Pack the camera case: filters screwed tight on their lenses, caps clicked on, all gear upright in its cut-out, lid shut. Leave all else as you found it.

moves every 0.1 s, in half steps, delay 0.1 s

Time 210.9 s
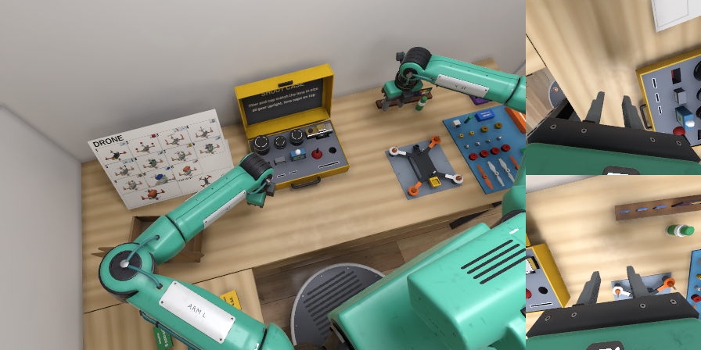C566 R599739419499600502598501522046e675677364 L483739333501600500527500596032e423658266

R612498554498526499500
R610504553498520499500e520490485
R606514551499516497500e514492489
R588534542501512498500e504508497
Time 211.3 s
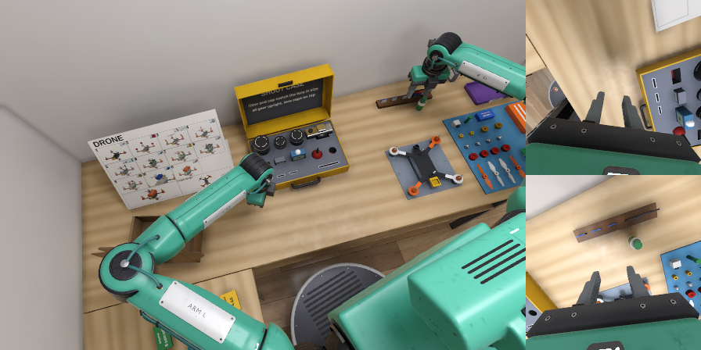C566 R623740431499600500600501504046e682676359 L483739333501600500527500596032e423658266

R565552531501508498500e497516501
R534550516
R511536505
R499518497
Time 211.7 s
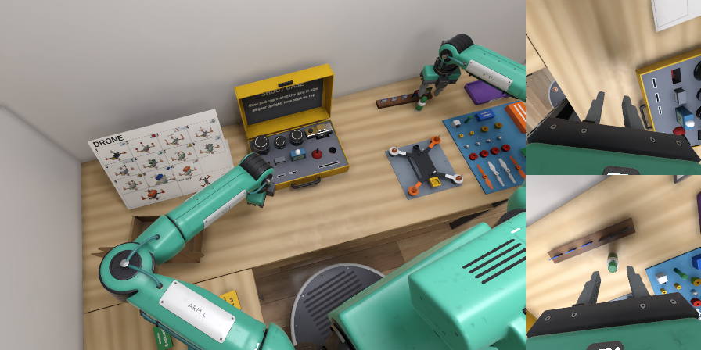C566 R634750437500600500600500499046e683677358 L483739333501600500527500596032e423658266

hold
hold
hold
hold
hold
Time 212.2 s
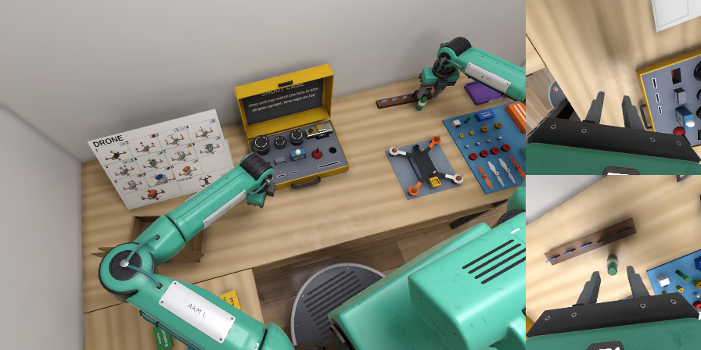C566 R634752437500600500600500499046e683678358 L483739333501600500527500596032e423658266

R497496496
R497494496
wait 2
R499498497
hold
R497508496
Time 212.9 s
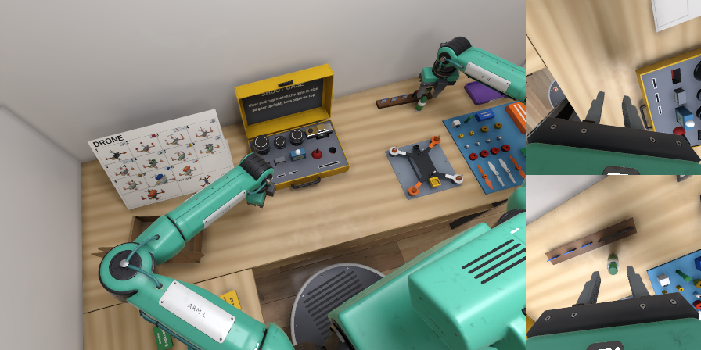C566 R634751437500600501600500499046e683678358 L483739333501600500527500596032e423658266

R498526495499500502500
R500540496
R501540498
R499532497
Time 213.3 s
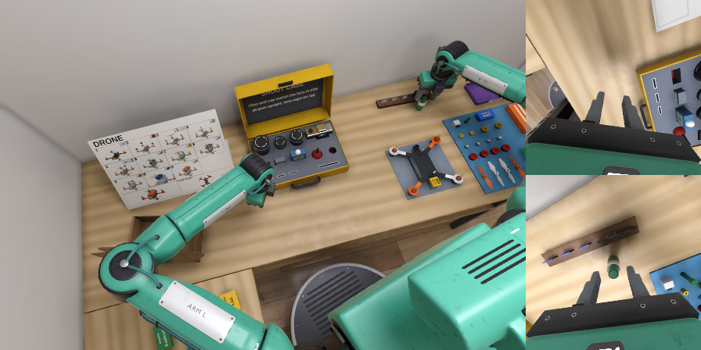C566 R634756437499600500600501499046e682679359 L483739333501600500527500596032e423658266

R499520497
R499510497
hold
hold
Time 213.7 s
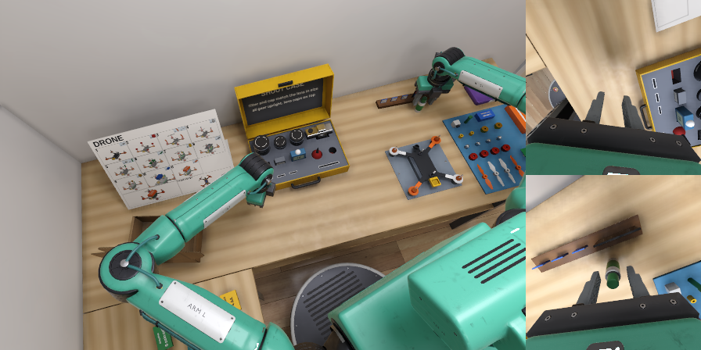C566 R634762437499600500600501499046e681681359 L483739333501600500527500596032e423658266

R499496497500500500460
R499496497500500500460
R499496497500500500460
R499496497502500501475
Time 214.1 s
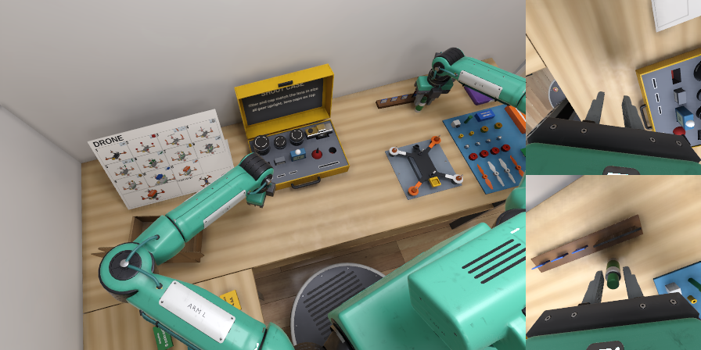C566 R634762437499600500600501499025e681681359 L483739333501600500527500596032e423658266

hold
hold
hold
R492480494
